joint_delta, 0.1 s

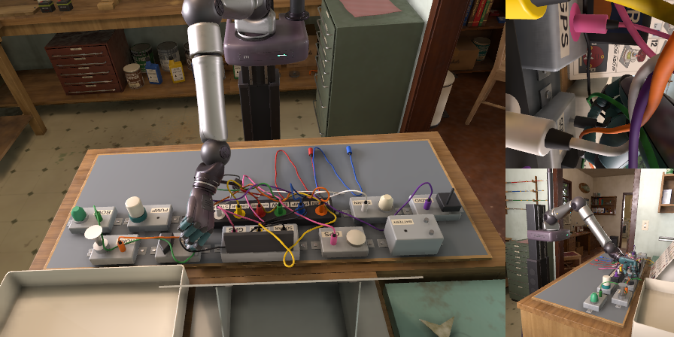R joints 20 75 16 69 21 -28 -91, 774 -188 962, 36 -68 -64, 91 42 7, 2, tips 16 34 106, 18 58 108, 7 45 63, -11 43 55, -23 42 50. Torso joints 862. Base. Camera 1318 32 1708, -73 -5 -68, 0 100 -6

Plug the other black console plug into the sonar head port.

R500501500502500500500498t504523486i505478484m500500500r500500500l500500500 B500500500
